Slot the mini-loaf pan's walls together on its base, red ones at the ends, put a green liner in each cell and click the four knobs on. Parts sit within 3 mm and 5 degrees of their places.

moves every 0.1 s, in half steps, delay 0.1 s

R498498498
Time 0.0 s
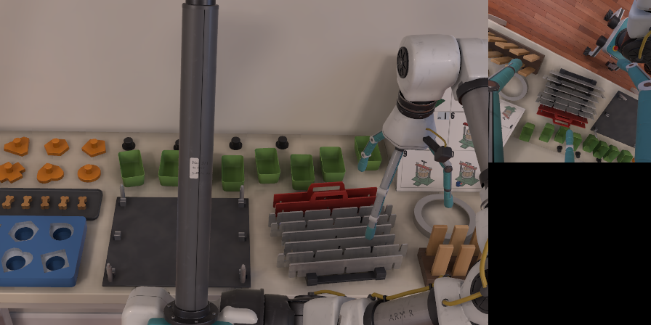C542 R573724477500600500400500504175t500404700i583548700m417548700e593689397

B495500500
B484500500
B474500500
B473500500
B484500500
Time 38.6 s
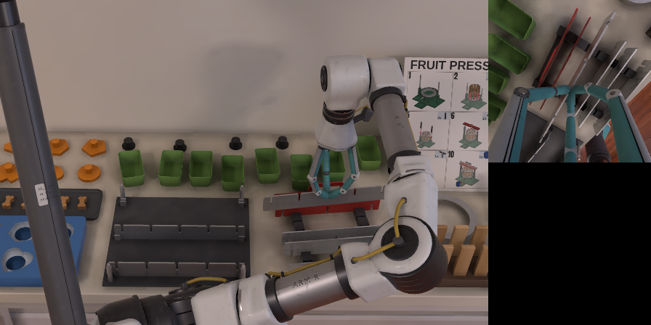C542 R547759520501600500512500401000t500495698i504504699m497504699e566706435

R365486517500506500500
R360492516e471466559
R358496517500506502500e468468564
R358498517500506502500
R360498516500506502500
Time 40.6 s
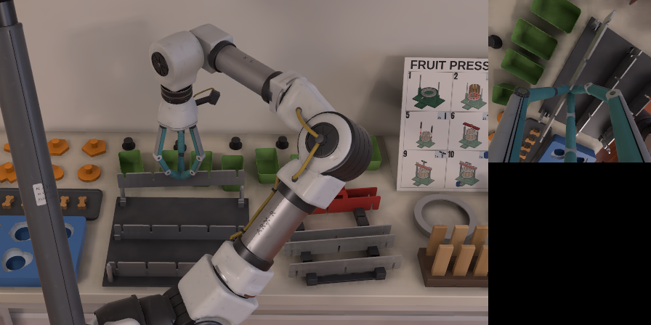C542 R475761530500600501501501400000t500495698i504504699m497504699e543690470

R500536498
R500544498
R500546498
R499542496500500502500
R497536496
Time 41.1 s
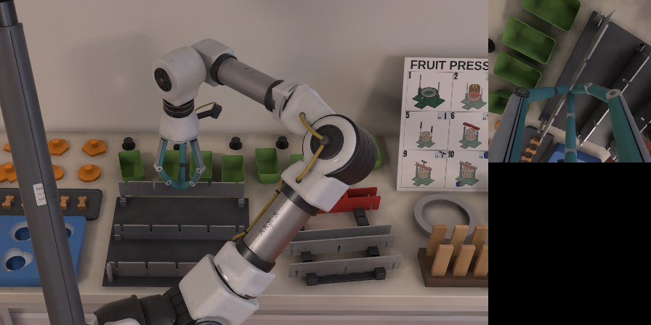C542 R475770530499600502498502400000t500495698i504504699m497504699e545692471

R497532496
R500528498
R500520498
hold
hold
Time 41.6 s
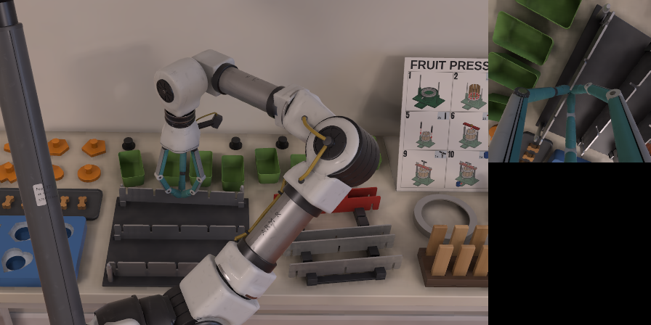C542 R475775530498600502497502400000t500495698i504504699m497505699e546694472

hold
hold
hold
R498498498t500512496i485490493m515490493
R497496496t500500501i500500501m500500501
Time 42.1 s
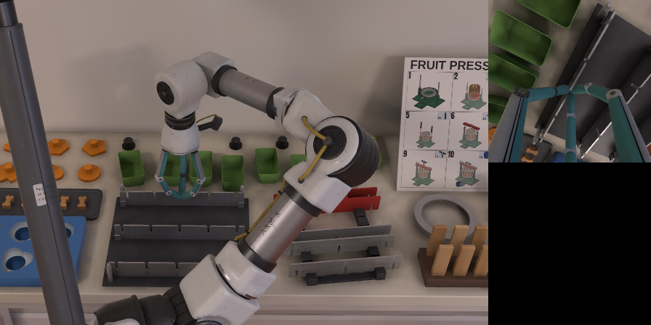C542 R475776530498600502497502400000t500495698i504504699m497505699e546694473

R497494496t500499500i501500500m499500500
R497492496t500499499i501501499m499501499
R498476498t500499499i501500499m499500499
R502456498t500498500i502501500m498501500
R516434497500498498500t500492500i506503500m492503500
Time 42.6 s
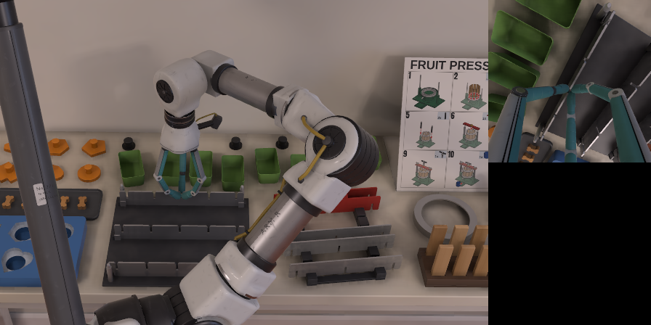C542 R475773530498600502497502400004t500491698i507506699m494506699e546693472

R536422495500496498500t500493501i506502500m492502500
R570434494500494498500i505501500
R602456491500494500500
R627480490500492500500
R639492490500492498500
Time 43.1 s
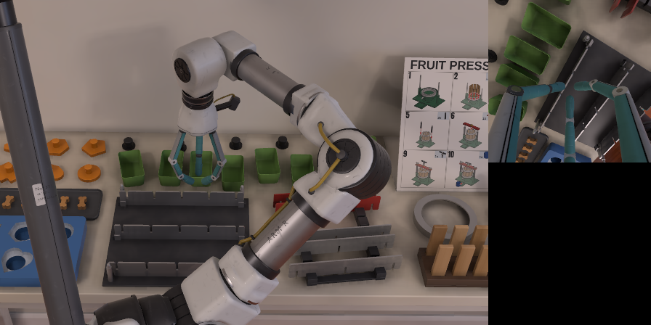C542 R489762529498600502501502400018t500484699i513508699m486508699e554699465

R643496489498492498500
R645498489497492496500e567576460
R645498489497492496500e548546443
R645498489499492496500e531520430
R647498488499492496500e517500423
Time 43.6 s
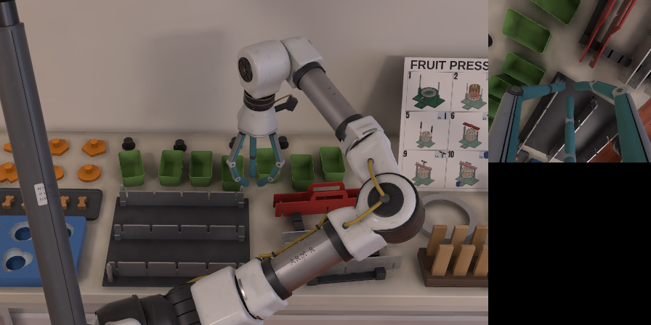C542 R519762528498600501507501400018t500484699i514508699m486508699e567711454

R645498489500492498500e507490425
R645498489500492498500e501488436
R638496488500492498500e505500452
R616496491e506506470
R588496492e503500483
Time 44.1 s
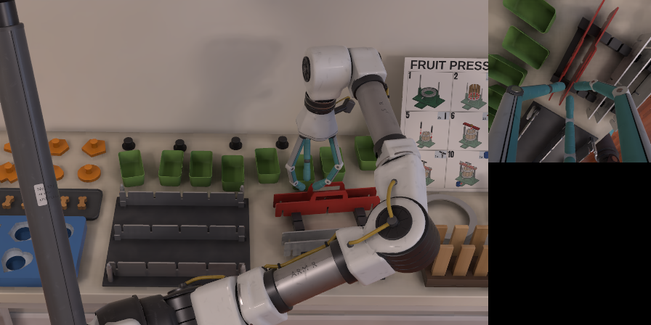C542 R547762526498600500512501401018t500484699i514508699m486508699e569710441

R554498495e498496492
hold
hold
R500498498500498498500
hold
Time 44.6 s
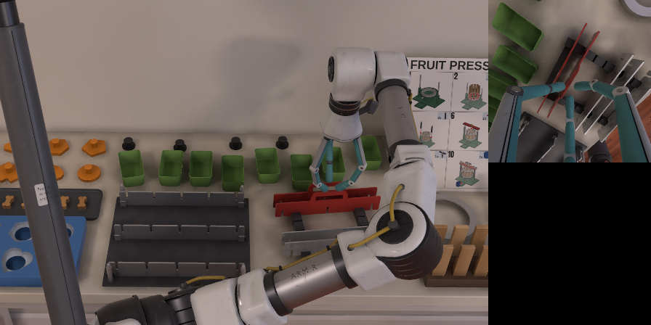C542 R554762526499600500513500401018t500484699i514508699m486508699e568710439

R497496496
hold
hold
hold
R500500498
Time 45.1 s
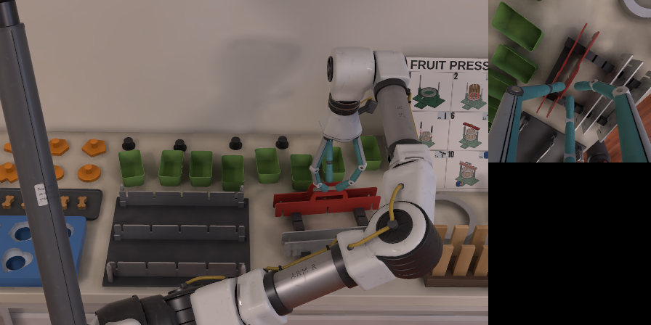C542 R554762526499600500514500401018t500484699i514508699m486508699e568709439

R500512498
R500528498502502498500
R499534496
R497532496
R499520496500500500500
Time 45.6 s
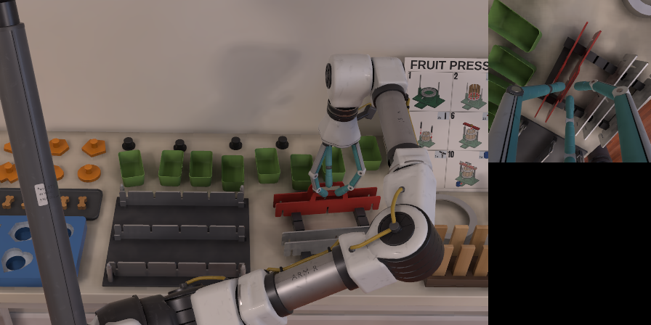C542 R554767526500600500513500401018t500484699i514508699m486508699e569711438

hold
R500502498
hold
hold
Rt500501500i499499500m501499500
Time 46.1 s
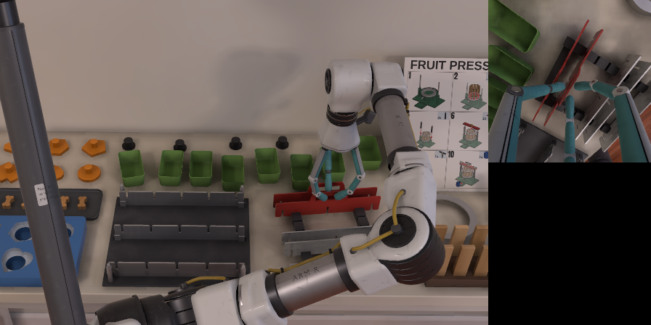C542 R554769526500600500513500401018t500484699i514508699m486508699e570712438

Rt500505500i496498500m504497500
Ri496498500
Rt500505500i496498500m504498500
Rt500505500i496498500m504498500
Rt500505500i496498500m504498500
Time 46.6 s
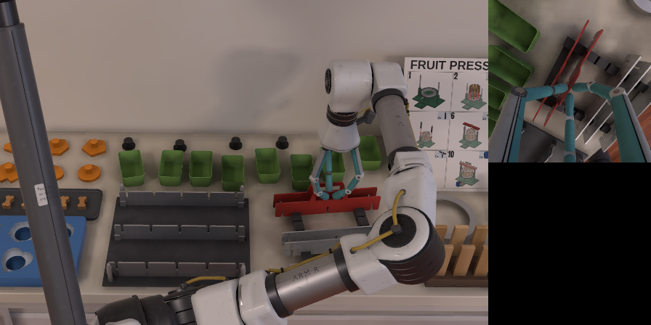C542 R554769526500600500513500401006t500491700i509505699m491505699e570712438

Rt500499500i496497500m504497500
Rt500499500i501500500m504497500
Rm505496500
Rt500510496i490494495m510494495
Rt500521492i476486489m521487488
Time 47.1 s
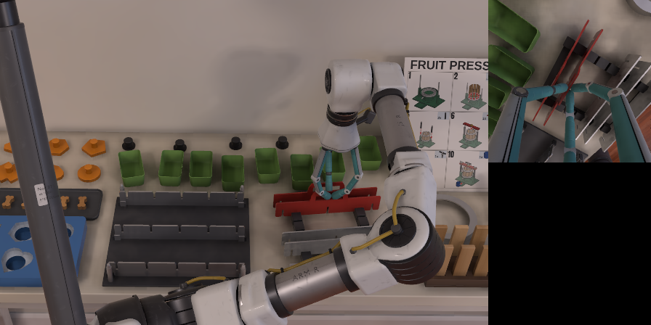C542 R554769526500600500513500401001t500491700i507504699m496503700e570712438

Rt500529487i466480481m531481480
Rt500527488
hold
hold
R498480498
R497462496
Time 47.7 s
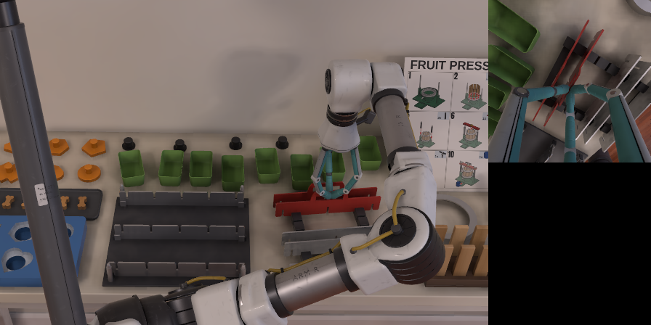C542 R554769526500600500513500401000t500493698i504503698m497503699e570712438

R493434495500492500500
R484414493500484500500
R461406490500472500500e467448509
R432414485500462500500e462444506
R402436479500456500500
